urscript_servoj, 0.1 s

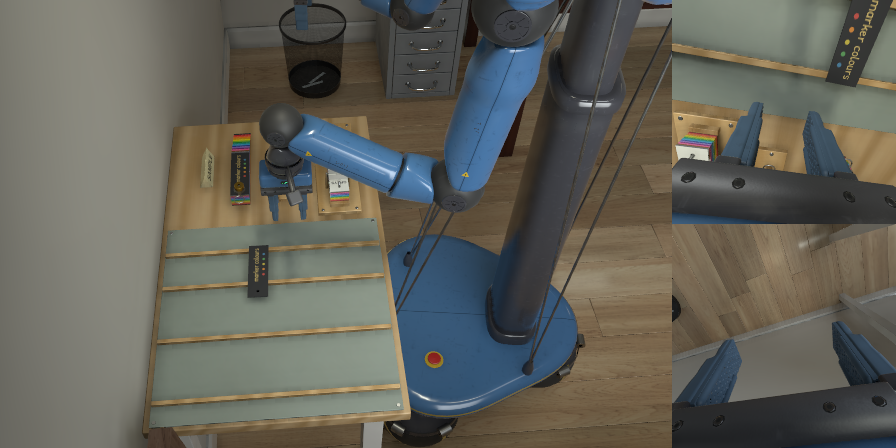R joints 33 15 98 0 -113 -33, 448 -455 94, 0 0 -100, 0 100 0, 94. L joints -8 0 112 0 -112 -75, 420 168 64, 0 0 -100, 99 13 0, 43. Torso joints 695. Base. Camera 260 1079 1121, 5 -64 -77, -100 -6 -1
servoj([0.5766, 0.2682, 1.7044, 0.0004, -1.9727, -0.5764]) # right
rq_move(0) # right
servoj([-0.1390, -0.0063, 1.9554, 0.0012, -1.9510, -1.3055]) # left
rq_move(139) # left
set_torso([0.695])
set_base([0.000, 0.000, 0.0000])

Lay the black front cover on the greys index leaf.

servoj([-0.0089, 0.0540, 1.8716, -0.0076, -1.9251, -1.4436]) # left
set_base([0.000, 0.000, 0.0003])
